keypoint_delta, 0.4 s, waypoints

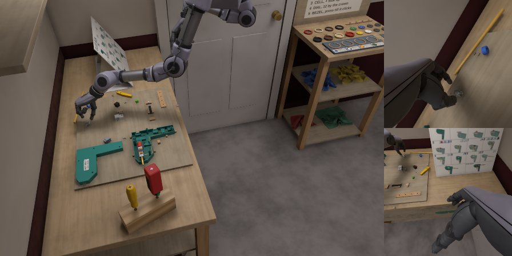R -79 796 1529, 26 82 -51, -91 39 16, 96, tips 15 -12 123, 26 105 124, 5 106 125, -16 106 122, -40 102 103. L -531 922 1092, -12 96 -27, 99 10 -8, 17, tips 15 -24 125, 22 -68 126, 5 -43 74, -11 -40 66, -27 -38 59. Base. Camera 1846, -2 68 73, 100 4 0

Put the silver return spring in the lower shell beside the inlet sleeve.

R500500500 L505502490475499502489500520t500500500i500500500m500500500r500500500l500500500 B500500500
